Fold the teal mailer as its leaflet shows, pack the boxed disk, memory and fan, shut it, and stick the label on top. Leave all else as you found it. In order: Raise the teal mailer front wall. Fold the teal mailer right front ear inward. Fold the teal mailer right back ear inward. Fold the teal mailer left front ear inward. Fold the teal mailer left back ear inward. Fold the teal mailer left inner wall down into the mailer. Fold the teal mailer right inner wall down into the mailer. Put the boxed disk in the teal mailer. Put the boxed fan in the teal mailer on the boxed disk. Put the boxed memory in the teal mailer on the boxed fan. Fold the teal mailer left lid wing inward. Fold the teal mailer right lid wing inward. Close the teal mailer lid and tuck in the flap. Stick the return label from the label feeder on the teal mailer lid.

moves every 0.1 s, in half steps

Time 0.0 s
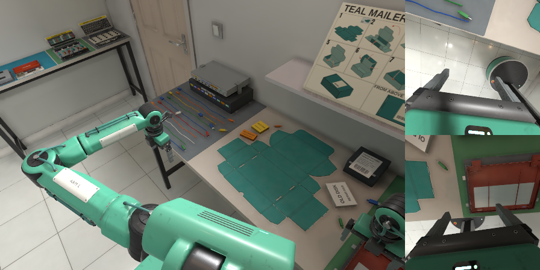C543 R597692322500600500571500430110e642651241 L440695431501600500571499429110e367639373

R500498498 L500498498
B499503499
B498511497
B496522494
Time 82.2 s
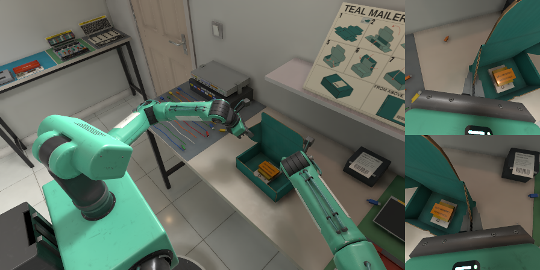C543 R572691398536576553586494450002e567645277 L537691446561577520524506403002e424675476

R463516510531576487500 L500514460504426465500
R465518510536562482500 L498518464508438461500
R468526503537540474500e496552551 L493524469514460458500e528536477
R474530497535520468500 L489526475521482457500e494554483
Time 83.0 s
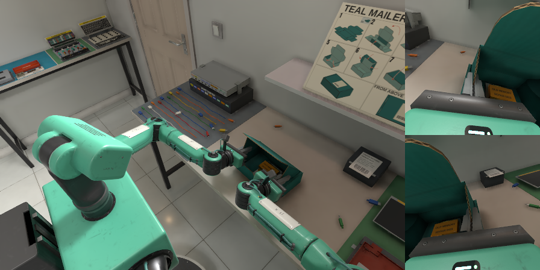C543 R564700398579531554555505417002e566666289 L534700437574531560564495424002e426693469

R494516497506492479500 L495514494517508490500
L499504494508506497500
hold
hold
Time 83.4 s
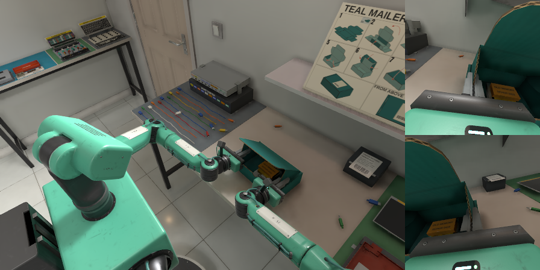C543 R563703397579519558559502419002e566669288 L533703437578519560561498421002e423695469

L504498496502502502538
hold
hold
hold
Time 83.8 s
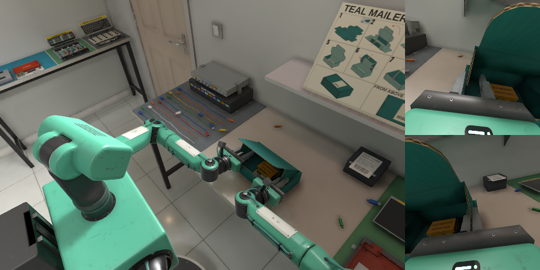C543 R563703397579519559559501420002e566669288 L534703436578519560561498421040e424695469

hold
R500500498500502500500 L498500500
L498500498
L491498495
L480492486502502504500
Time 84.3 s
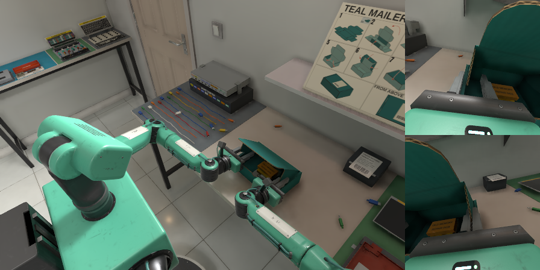C543 R563703397579519558559502419002e566669288 L533703436578519559561499421040e423695469

L452484467512506515500e495484509
L431470455523510530500e498464518
L430452469540516550500e501430530
L445434496552524569500e504394538
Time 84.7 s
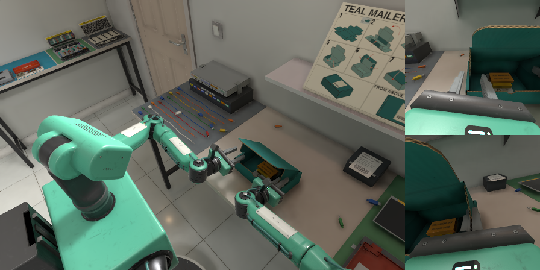C543 R563703397579519558559502419002e566669288 L521697430578526557552524418040e423688472

L466418516557532580500e500366540
L483410524555536582500e500356532
L503402524553542581500e498352522
L522402518549546579500
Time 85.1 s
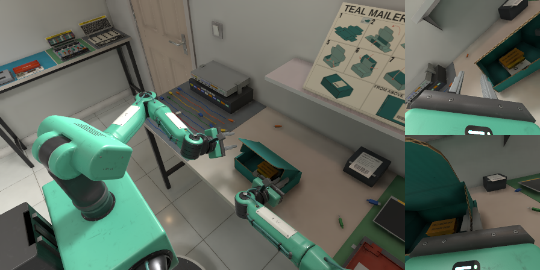C543 R563703397579519558559502419002e566669288 L517680434571547552503573431040e423659479

L542410501542548574500
L560432481531546565500
L582468461515534549500
L592502442502520534500
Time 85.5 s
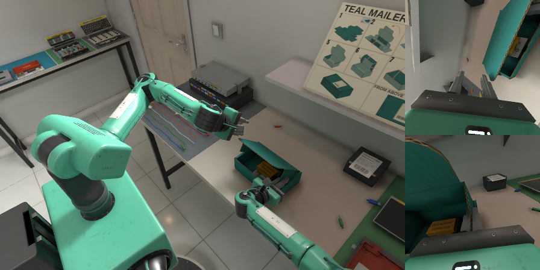C543 R563703397579519558559502419002e566669288 L527666432562564546454576455040e434639475

L574524425494508523500
L544532423494502515500e581506453
R500500500 L509542439491500509500e547512471
L488550463491500511500e521520488
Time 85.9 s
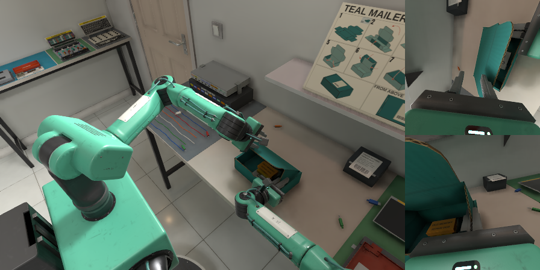C543 R563703397579519559559501420002e566669288 L540672416552576539439566455040e451639465

Re500496504 L489558487486500518500
L500564500481500524500
L513564511479500526500
L520558516481500524500
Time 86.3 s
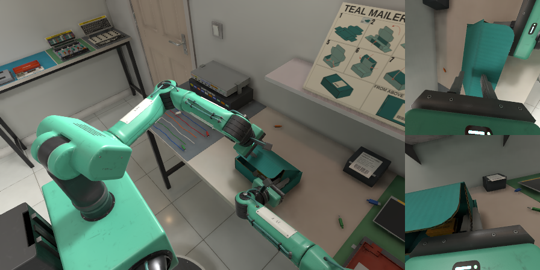C543 R563704397579518558559502419002e566669288 L539681414542585531431552449040e452644465

L522550520486498518500
L525554523491498511500
L527558525
L529560525504496496500
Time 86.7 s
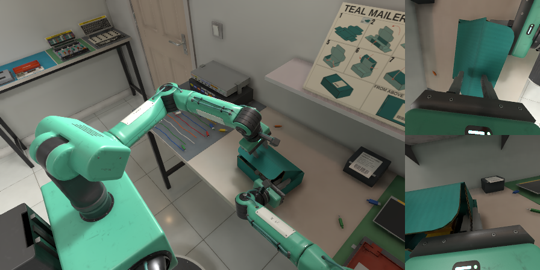C543 R565705397582515556557499418002e566670290 L542685416529594520424535446042e454646463

L525558523
hold
R502502502500500500500 L502502502500500500500
hold
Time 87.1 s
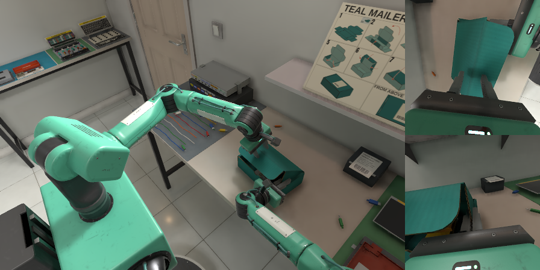C543 R565705397582516556557499418002e566670290 L542686416528594520423534446041e455647463

L506506499504498496503
hold
hold
L496474500512496479500
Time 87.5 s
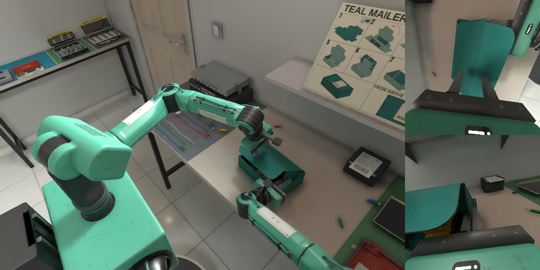C543 R566705397581516556557498418002e566670289 L543685416527594520423534446043e455646463

L492444499524494461500
R496496502500500502500 L492440499531494454500
R496490502500498504500 L496458498530498459500
R498486504501496506500 L498480500519500474500
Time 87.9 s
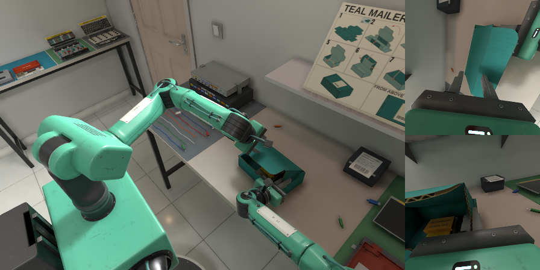C543 R566705397581517556557499418002e566669289 L542676416548580536436560452043e452641465

R499486506503496506500 L498492500
hold
R498494500
hold
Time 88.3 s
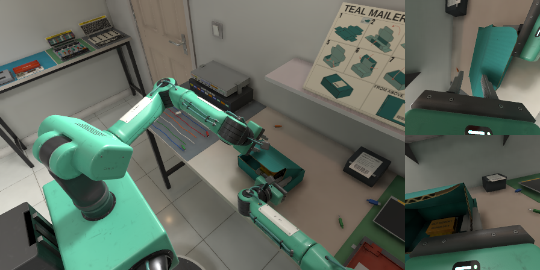C543 R566703398580520557558501419002e566668289 L542675416554574540441567455043e451641465

hold
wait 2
L498500500
R500498498 L498502500
hold
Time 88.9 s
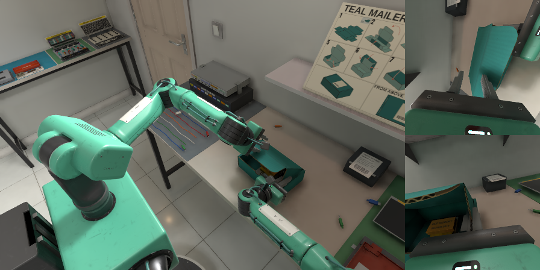C543 R566703398579519557558501419002e566668288 L542675416554574540441567455043e451641465

hold
R500498500
hold
R498498500502500500520 L498496500
L498494500
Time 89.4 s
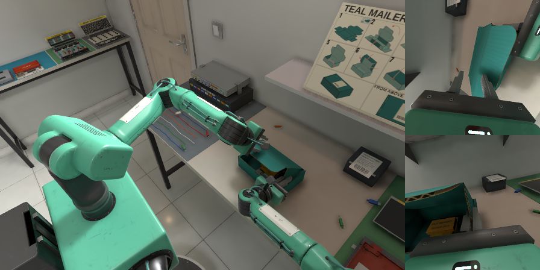C543 R566703398579520557558501419003e566668288 L542675416554574540441567455043e451641465

R496498496 L498492500e498490500
R491496493 Le500496500
R485496490
R476494485e502496498
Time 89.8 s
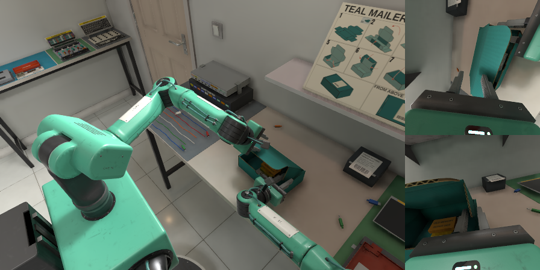C543 R564703397579519558558502419022e566668288 L542674416554574540441567455043e451640465

R478494486
R487494491
hold
hold
hold
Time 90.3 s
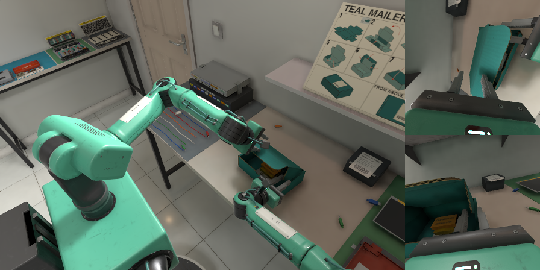C543 R562702395579519558558502419022e566668288 L542674416554574540441567455043e451640465

R500498500500500500478
hold
hold
hold
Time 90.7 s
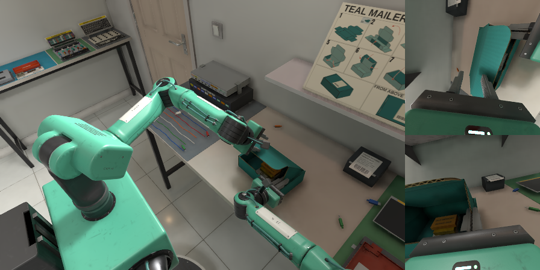C543 R562702395579519558558502419002e566668288 L542674416554574540441567455043e451640465

L496502500498502502500
L492508503495504507500
R498500500502500498500 L493526507491506513500
R496502500504500496500 L499548508486504522500
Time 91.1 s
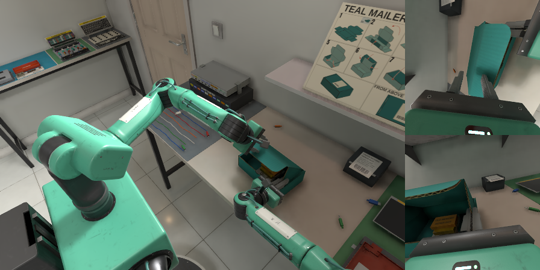C543 R562703395580518558558501419002e566668288 L541678417550579535435561454043e450642466

L507558511483500526500
R498500498 L516552516481500528500
L518544518483500524500e515520490
L518540518488500517500e515518490
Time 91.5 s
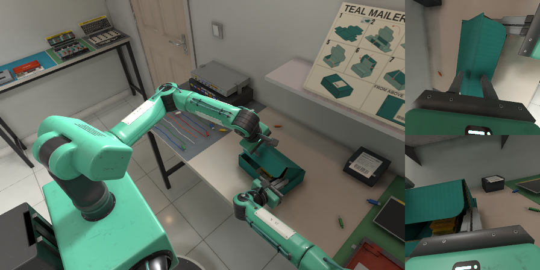C543 R562703395580516557558501419002e566669288 L544687419534591523425541448043e452647465

L518536518495498509500e511516493
L518530516
L513522513
L507510505504500498500
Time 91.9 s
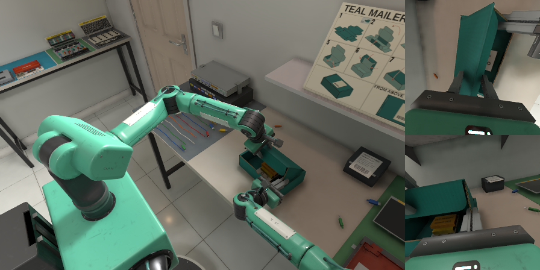C543 R562703395580517557558501418002e566669288 L547692422531593521424538447043e454649464

hold
L500498502502500498500
L500498502
R496498498502498500528
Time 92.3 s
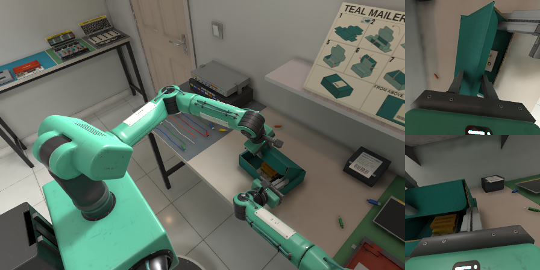C543 R562703395580517557558501418003e566669288 L547692422532592522425539447043e454649464

hold
R496498498
hold
R496498498
R492498497
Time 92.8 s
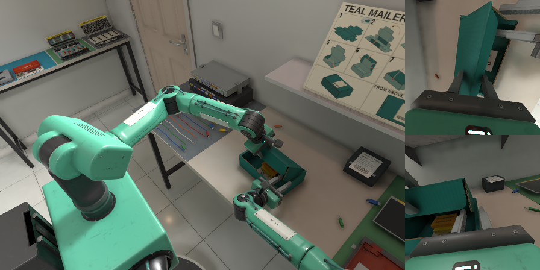C543 R562703395580516558558501419030e566669288 L548692422532592522425539447044e454649464

R476494485
R454488469e500500498
R450482451494502497500e501496492 L498500500502500498500
R467480441485502490500e502484484 L498504500504504496500
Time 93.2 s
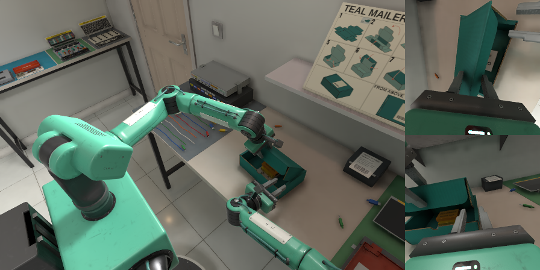C543 R555701389580517557558500419030e566669287 L548692422533592523425540447044e454649464

R509480433467500477500e509458453 L496508498507504491500
R556482425448494463500e509426419 L494514497509502487500
R590482422433488455500e501408395 L494516497510500485500
R598484421428486452500e492408386 L493518495510500485500
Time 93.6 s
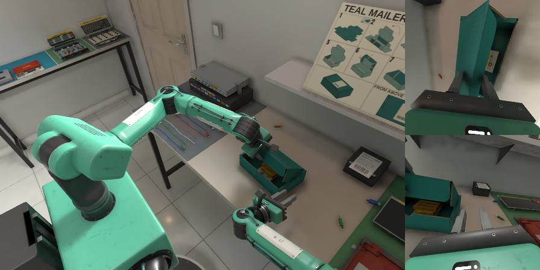C543 R561698376582516555557467425030e567656272 L547694422539588526427547451044e452651465

R602488442428484452500e483442399 L491518495510500485500
R608498480432482453500e485470433 L491520495510502483500
R613510520439482456500e494496479 L494518497510502483500
R610518552445482460500 L494518497510500485500
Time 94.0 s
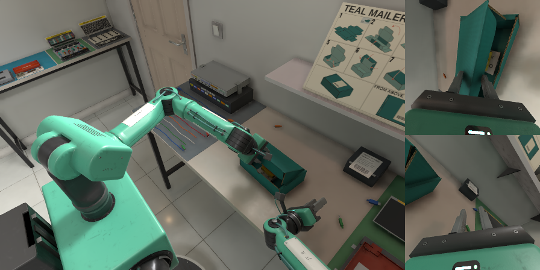C543 R586697369580516557541416465030e564648257 L546698421551579534434561456044e450653467

R608524571450482463500e511504549 L494518497510500485500
R605522579452482463500e513502567 L494516497509500487500
R601524575456484469500e512498575 L494516497507502489500
R595520574467486477500e511502579 L496514496507502489500
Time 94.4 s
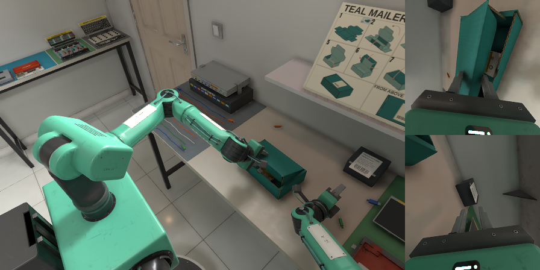C543 R606702381578516561522402497030e567647268 L545701420557572539440569459044e449656467

R586518573480492486500e508526572 L496510498505500491500
R580520572e506536576
R558518556498500498500 L498504498
R528500531
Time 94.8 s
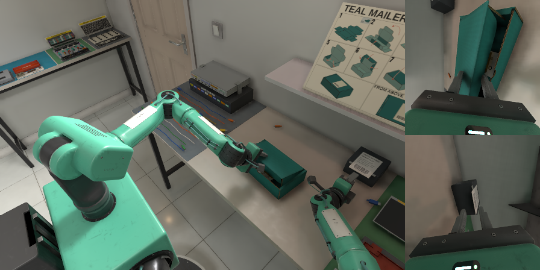C543 R627706396576517562513401511030e568652282 L545703420560569541443573461044e449657467

hold
R494498501
hold
hold
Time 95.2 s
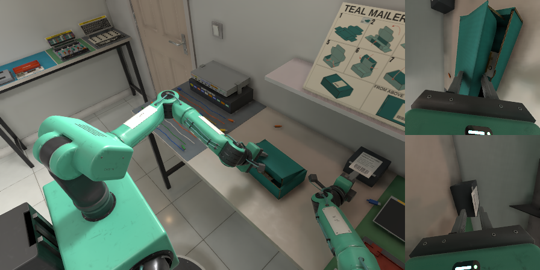C543 R627706397576517562513401510030e568652283 L545702420560569541443573461044e449657467

hold
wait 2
R496496502
hold
hold
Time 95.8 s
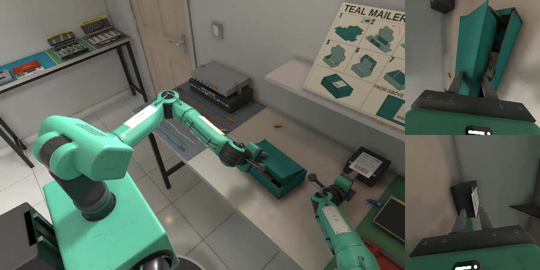C543 R627706398576517562513401510030e568652283 L545702420560569541443573461044e449657467

hold
R503498506 L485500494481500530503
R509498511 L474502487462500558500
R514498515 L472498483453500568497
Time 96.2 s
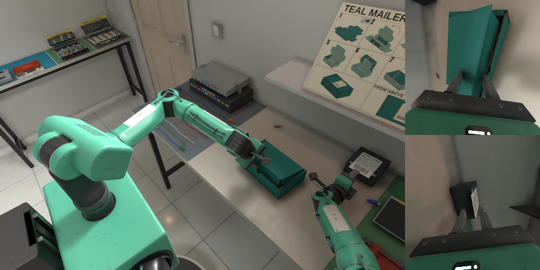C543 R628706399576517562513401510030e568653284 L542703418540588527427548451048e450655466

R513496513 L474504483455500563500
R511496513 L478512486462500555500
R511496513500502500500 L483522490471500543500
R511498513 L487526493481500530500e520514484
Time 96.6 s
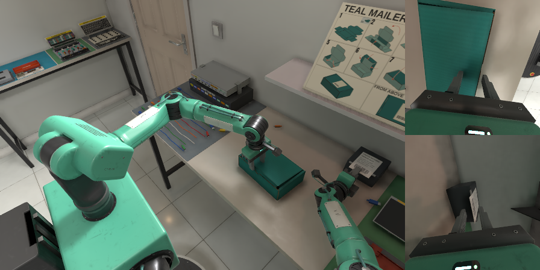C543 R631706402577517562513401510030e567654287 L539705416508600505417510445046e455657463

R511498513 L491526495486500520500
R511498513 L494518499
R511496513500502500500
L496492500
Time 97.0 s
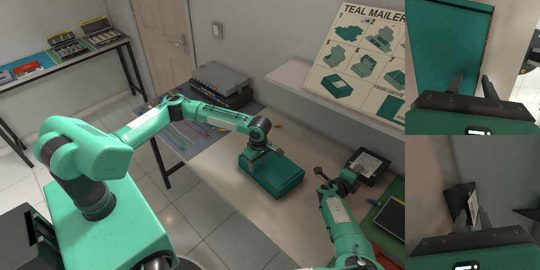C543 R634706405577517561514401510030e567654291 L538708415500600499417499445046e456658462

L497472506502494498500
L493440531504464496500
L488422556505438493500
L489442547503450494500
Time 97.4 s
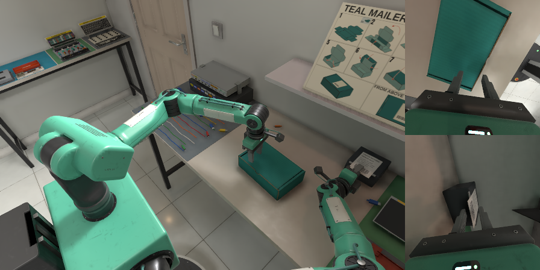C543 R634706405577517561514401510030e567654291 L537696423503600502435503424045e453653464

L494476519
hold
L500500498500500500500
R498498500
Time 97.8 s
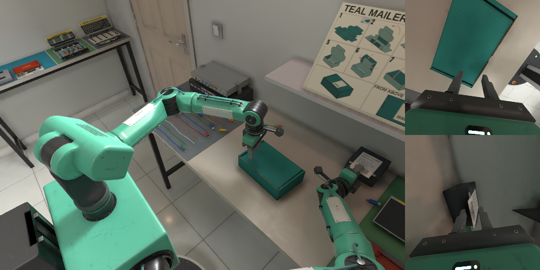C543 R635706405577517561514401510030e567654291 L537695424503600502438504421045e452652465

hold
L496496500
hold
hold
hold
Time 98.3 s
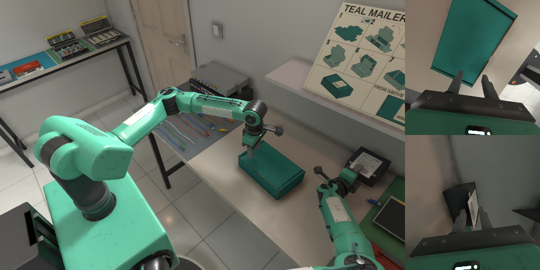C543 R634706405577517561514401510030e567655292 L536695424503600502438504421045e452652465

R498496498500500500470 L509492511500466498490e506494495
L521486524497430494500e508492495
L528482531497414492500e511494493
R496498498 L528484531497414492500e509498493
